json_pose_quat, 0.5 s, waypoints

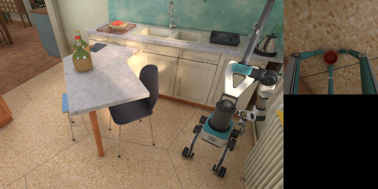R 464 -204 12, 0 0 -100, 72 69 0, 67, tips 0 -40 199, 35 19 200, -34 20 199. Base. Camera -1361 -69 1611, 65 47 -60, 58 -81 1
{"arm": {"position": [0.464, -0.204, 0.012], "rotation": [0.000, 0.391, 0.920, -0.001], "gripper": 0.067, "thumb": [0.000, -0.040, 0.199], "index": [0.035, 0.019, 0.200], "middle": [-0.034, 0.020, 0.199]}, "base": [0.000, 0.000, 0.000]}

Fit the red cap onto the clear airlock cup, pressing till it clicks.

{"arm": {"rotation": [0.001, 0.391, 0.920, -0.002], "gripper": 0.044, "thumb": [0.000, -0.027, 0.199], "index": [0.025, 0.015, 0.200], "middle": [-0.024, 0.014, 0.199]}}
